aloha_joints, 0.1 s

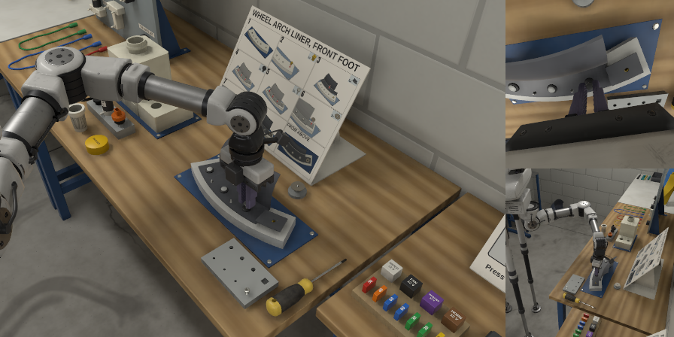R joints -25 97 94 106 85 84 118, 671 -229 59, 0 1 -100, -31 -95 -1, 12. Torso joints 647. Base. Camera 1 -598 814, 67 35 -66, 46 -89 0
[-0.431, 1.689, 1.648, 1.850, 1.477, 1.472, 2.051, 0.11, 0.647, 0.000, 0.000, 0.000]

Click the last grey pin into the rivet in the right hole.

[-0.428, 1.679, 1.661, 1.848, 1.489, 1.464, 2.051, 0.00, 0.647, 0.000, 0.000, 0.000]
